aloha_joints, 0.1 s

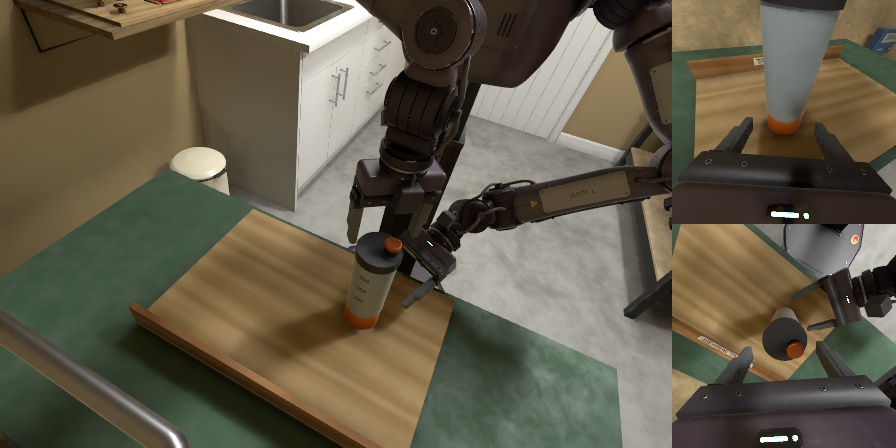R joints 104 19 -111 96 -72 11 136, 473 -51 251, 1 0 -100, -51 86 -1, 91. L joints 40 37 -112 100 39 -28 -129, 425 -11 73, 71 -53 -47, -60 -80 1, 88. Torso joints 831. Base. Camera 879 -43 644, -70 -14 -70, -30 95 10
[0.706, 0.639, -1.950, 1.739, 0.677, -0.482, -2.254, 0.80, 1.822, 0.327, -1.942, 1.679, -1.257, 0.194, 2.373, 0.82, 0.831, 0.000, 0.000, 0.000]

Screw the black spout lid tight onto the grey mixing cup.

[0.712, 0.738, -1.977, 1.900, 0.733, -0.508, -2.339, 0.80, 1.865, 0.444, -1.950, 1.822, -1.228, 0.133, 2.257, 0.82, 0.831, 0.000, 0.000, 0.000]
